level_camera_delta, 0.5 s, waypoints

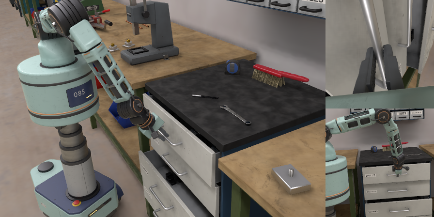R -27 724 1149, 54 80 27, -71 61 -36, 12. Camera 773, -3 45 89, 100 6 0

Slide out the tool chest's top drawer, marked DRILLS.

R319500408500500501489
